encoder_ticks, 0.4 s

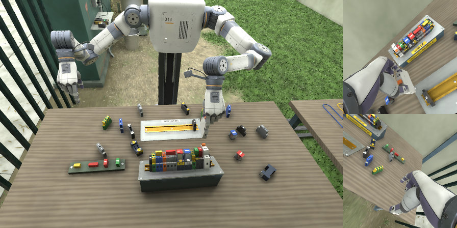R joints 7 53 26 113 61 -95 5, 461 -465 129, -2 5 -100, 100 3 -2, 55, tips 15 -1 125, 15 94 126, 6 44 74, -10 41 66, -21 39 60. L joints 78 25 -73 88 48 -80 55, 657 65 123, 1 0 -100, -100 9 -1, 25, tips 15 -18 124, 16 -73 125, 6 -44 68, -10 -40 60, -21 -40 54. Torso joints 666. Base. Camera 1140 -158 693, -68 11 -72, 10 99 5
2130,2650,2340,3337,2741,968,2106,55,15,-1,125,15,94,126,6,44,74,-10,41,66,-21,39,60,2935,2335,1222,3055,2594,1141,2675,25,15,-18,124,16,-73,125,6,-44,68,-10,-40,60,-21,-40,54,666,0,0,2048

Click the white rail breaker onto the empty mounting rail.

2304,2587,2096,3303,2699,1006,2149,55,15,-1,125,15,94,126,6,44,74,-10,41,66,-21,39,60,2929,2301,1191,3173,2555,1025,2853,11,16,-32,121,17,-59,122,6,-44,64,-10,-41,57,-21,-41,52,665,0,0,2048
